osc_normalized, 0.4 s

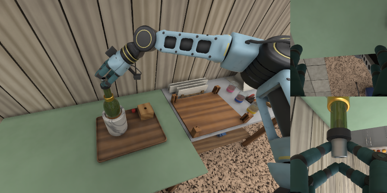R 528 82 356, 17 76 -63, -98 22 1, 17, tips 18 -15 130, 19 18 131, -19 5 124, -19 -5 124. L 348 451 339, 0 0 -100, 0 -100 0, 112, tips 19 66 131, 19 -66 131, -19 -66 131, -19 66 131. Base. Head -10 44. Camera 134 -13 616, 71 -13 -69, -18 -98 0

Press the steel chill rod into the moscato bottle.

[0.000, 0.000, 0.000, 0.000, 0.000, 0.000, 0.54, 0.001, -0.194, 0.082, 0.000, 0.307, 0.214, 0.000, 0.217, 0.132, 0.000, -0.216, 0.132, 0.000, 0.000, 0.000, 0.000, 0.000, 0.000, -1.00, 0.000, 0.000, 0.000, 0.000, 0.000, 0.000, 0.000, 0.000, 0.000, 0.000, 0.000, 0.000, 0.000, 0.000, 0.000, 0.000, 0.000]
